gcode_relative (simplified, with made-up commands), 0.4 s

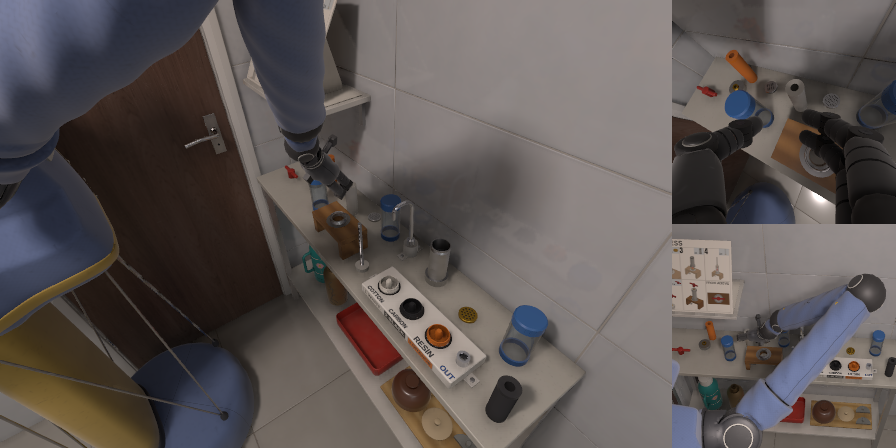R 710 -248 172, 50 35 -79, 21 -94 -29, 49, tips 0 -40 176, 15 32 178, -15 32 178. Base. Camera 227 -919 716, 45 62 -65, 76 -65 -9

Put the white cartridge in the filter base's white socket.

G91 G1 X36.9 Y-7.2 Z-21.4 A-12.9 B-11.8 C20.3 S49.2
M100 (thumb) 0.0 -9.3 3.7
M100 (index) 0.0 13.6 3.2
M100 (middle) 0.0 13.6 3.2
